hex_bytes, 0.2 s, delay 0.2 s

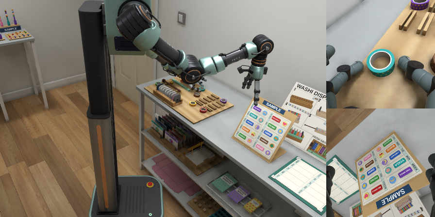R 426 637 1126, 0 100 0, -5 0 100, 126, tips 0 -75 146, 12 74 147, -12 74 147. L 288 910 1677, 85 47 -24, -37 20 -90, 68, tips 0 34 146, 12 -71 147, -12 -32 147. Base. Camera 943, 2 55 84, 100 -4 0

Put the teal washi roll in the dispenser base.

80080080080080080000080080080080080080080080080080080080080080080074C800800800800800800800800800800800800
